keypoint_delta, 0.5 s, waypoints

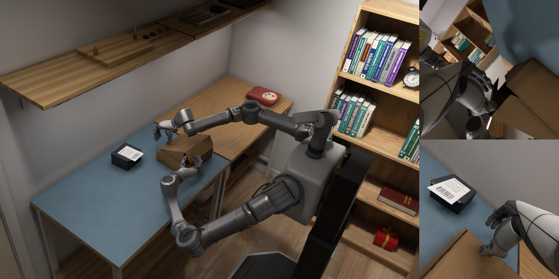R -128 1276 1642, -6 100 3, -89 -6 46, 50, tips 13 17 134, 25 83 135, 6 84 135, -11 84 131. L 30 1258 1482, -5 -13 99, -98 -17 -7, 30, tips 15 -28 134, 24 -73 135, 7 -74 136, -11 -75 131. Base. Camera 2161, 6 60 80, 99 -10 0

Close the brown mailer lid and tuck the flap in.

R501504500502501499494499503t500498500i500500500r500500500 L513501497458500487473499505t499505499i501497500m500496500r500496500 B500500500
